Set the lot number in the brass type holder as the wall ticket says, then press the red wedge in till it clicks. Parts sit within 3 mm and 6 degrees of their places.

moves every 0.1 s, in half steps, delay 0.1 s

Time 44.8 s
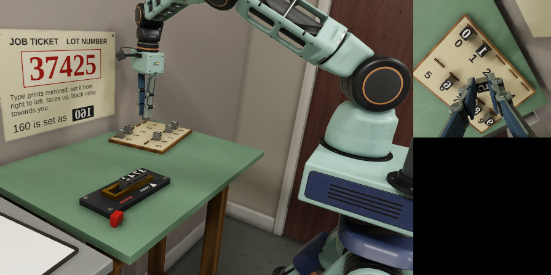C520 R459575507500600500433500574020e507483437

R502498382501490498500
R503500372501488498500
R504500370500488500500e527466408
R504498368498490499500
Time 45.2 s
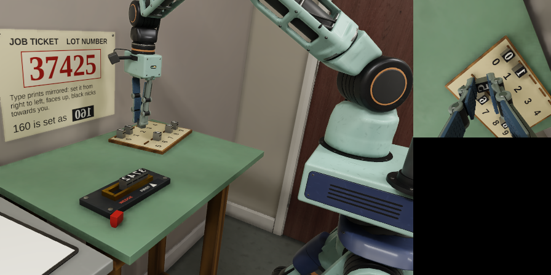C520 R460575483500600501427499569020e511474418

R504498370499490497500
R502500368499488497500
R502500368498488499500
R504500368498490499500e543484430
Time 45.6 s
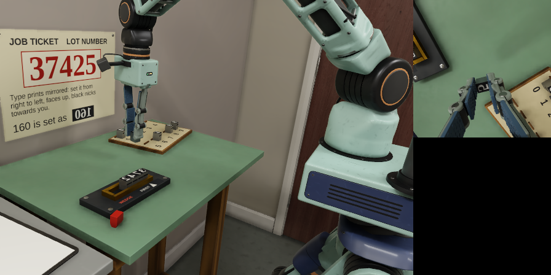C520 R461575454500600501422500562020e520468400

R504504370500490500500e540492431
R503506372500488500500e539494439
R503510379498488499500e534498448
R504510394498492499500e527502456
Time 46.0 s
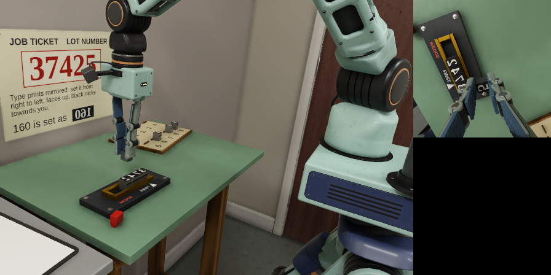C520 R462576422500600501416499554020e531465382

R503508429498494499500
R502504463
R500502487
hold
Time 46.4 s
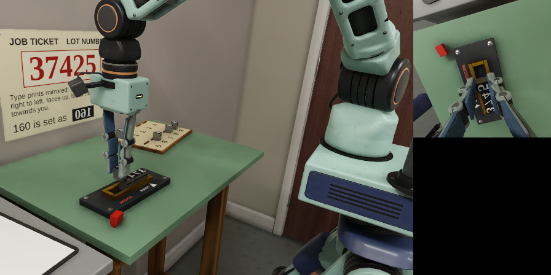C520 R463578408500600500414500551020e534465378

hold
hold
R500506500
R500516500
R499520502
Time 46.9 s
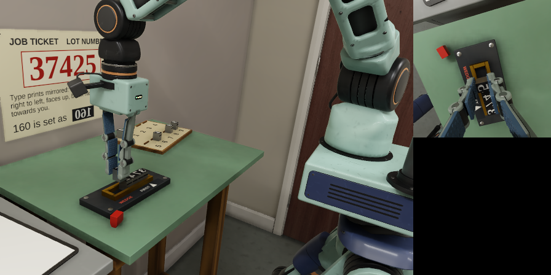C520 R463578408500600500414500551020e533466378

R499520502
R499518502
R502516501
R502512501
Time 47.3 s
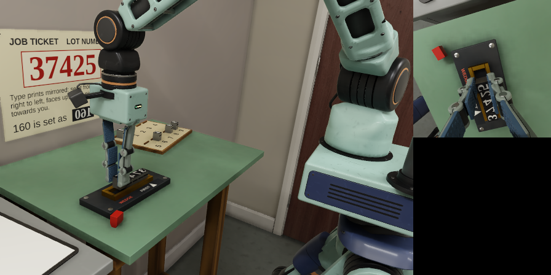C520 R463583408500600500414500551020e531468378

R500510500
R499506502
R499504502
hold
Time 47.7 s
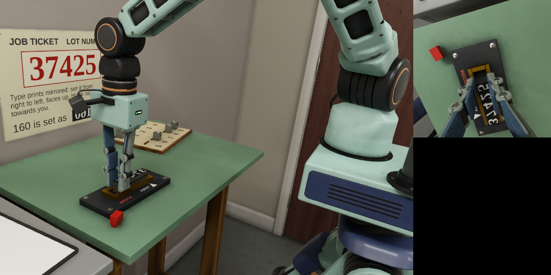C520 R463585408500600500414500551020e531468378

hold
R500500500500500500511
hold
hold
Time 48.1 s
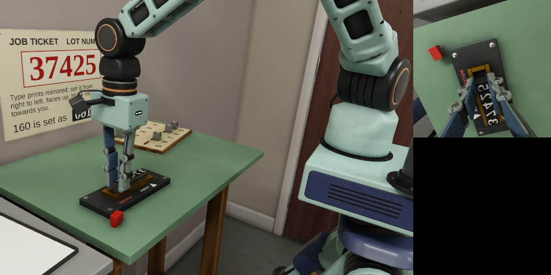C520 R463585409500600500414500551029e530469378

hold
hold
R500494500
R500486500
R500472500
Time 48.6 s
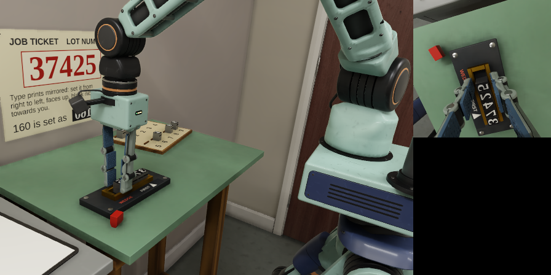C520 R463584409500600500414500551031e531468378

R500464500500498500500
R501472496500492500500
R503482492500482500500
R505492480500460500500e513490500
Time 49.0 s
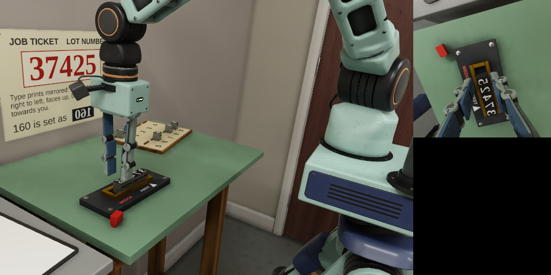C520 R463578408500600500413500549031e533465379

R508496471500436500500
R510500463502420501500
R511500461502410501500
R510500459500408500500
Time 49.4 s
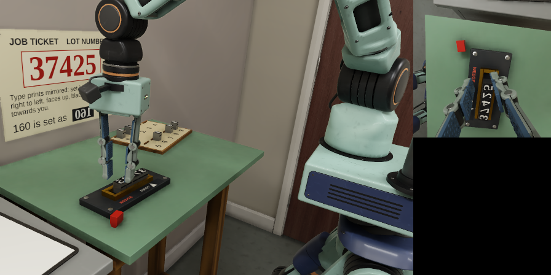C520 R465577401499600500400499498031e537460381

R510502459501408498500
R512508460501408498500e506490508
R510514459500410500500e502494507
R509520461500416500500e499498508
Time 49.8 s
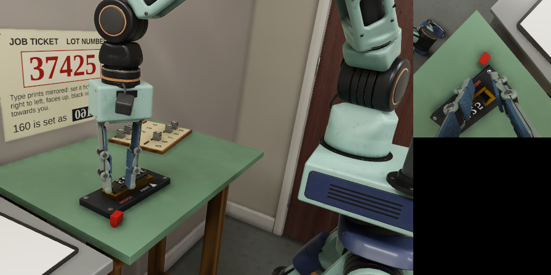C520 R467578392500600500426500433031e539458383

R509522467500426500500e495500509
R508516477500448500500e494500506
R502508488500474500500e497500503
R501504496498490499500e497500501
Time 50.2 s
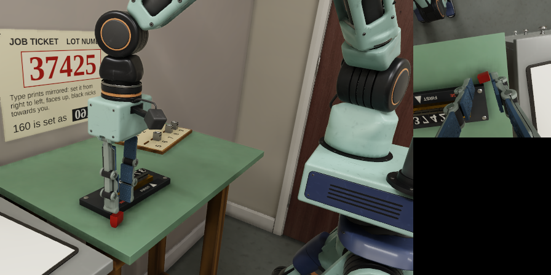C520 R469582386500600501465501406031e538458385

R500502500
hold
hold
R502508501500498500500
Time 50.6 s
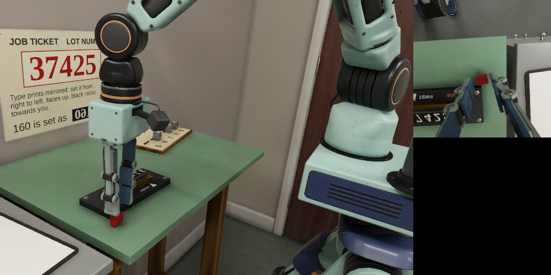C520 R469583386500600500467500405031e537458385

R502518501500494500500
R502524501
R500524500
R500520500
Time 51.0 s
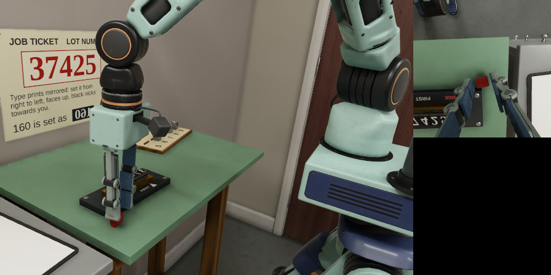C520 R470587386500600500470500405031e535460384

R500514500
hold
R500502500
R500500500500500500479
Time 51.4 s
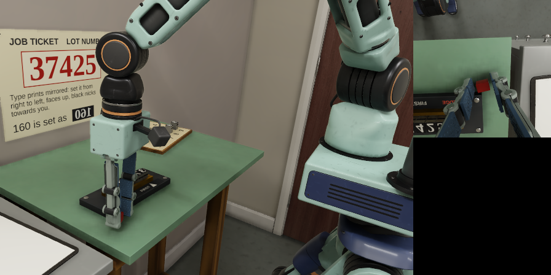C520 R470589386500600500470500405031e535460384

hold
hold
hold
hold
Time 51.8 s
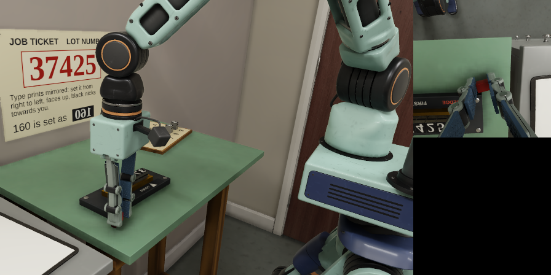C520 R470589386500600500470500405021e535460384

hold
hold
hold
R500488500
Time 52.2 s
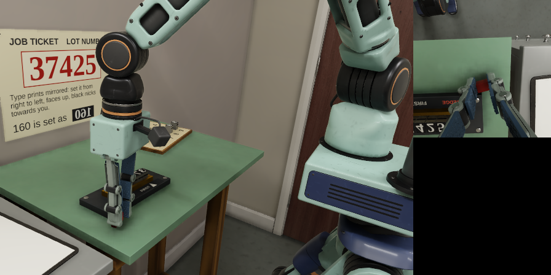C520 R470589386500600500470500405020e535460384

R500474500
R500452500
R499438502
R499448504500506500500
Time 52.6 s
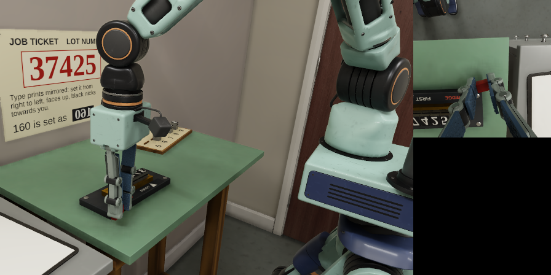C520 R469583386500600500470500405020e537458385

R498468506500518500500
R493486515500542500500
R488496523500566500500
R485500531501582498500e492518478
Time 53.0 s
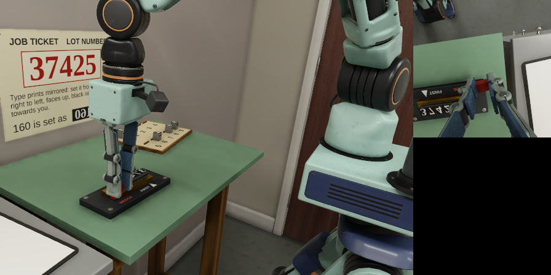C520 R469575388499600500454500411020e541455386

R487500533500592500500e491520476
R485500533500594500500e491520478
R484502535500592500500
R484506535500594500500
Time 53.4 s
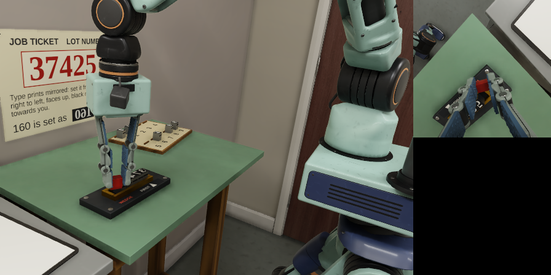C520 R465575396500600500406500467020e538460381

R486508535499594502500
R487508532499586502500
R489510526500574500500e484528480
R490508518502552501500
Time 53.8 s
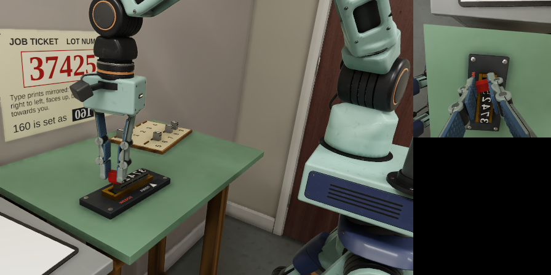C520 R462577402500600500404500527020e535463379

R495504509502528501500
R499500504500510500500
hold
R500502500
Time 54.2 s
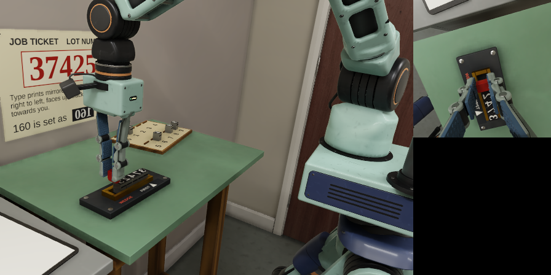C520 R461578405500600500414499551020e533467376

hold
hold
hold
R500508500
R500516500
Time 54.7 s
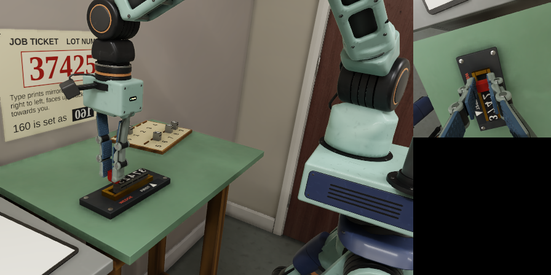C520 R461578405500600500414500551020e533467376

R500518500
R502518501
R502516501
R500516500
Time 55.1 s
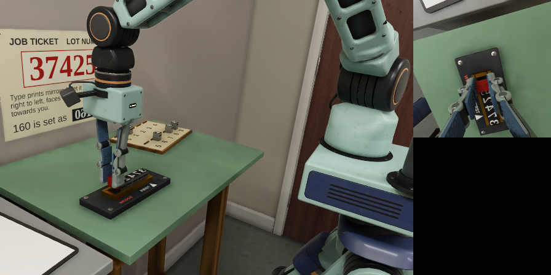C520 R461581405500600500414500551020e532468376

R498514499
R498512499
R500512500
R500514500
